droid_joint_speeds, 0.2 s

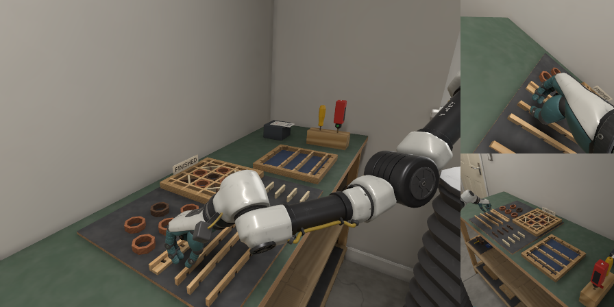R joints 47 -17 42 -46 -58 58, 693 -118 52, 15 -3 -99, 82 -55 14, 13, tips 13 34 124, 21 62 125, 4 62 125, -10 40 66, -21 39 60. Torso joints 396. Base. Camera 633 346 469, -9 -93 -36, -99 11 -2

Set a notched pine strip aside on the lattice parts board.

[0.11, 0.18, 0.07, 0.34, -0.28, -0.22, 0.87, 0.000, 0.000, 0.000, 0.000, 0.000, 0.000, 0.000, 0.000, 0.000, 0.000, 0.000, 0.000, 0.000, 0.000, 0.000, 0.000, 0.000, 0.000, 0.00]
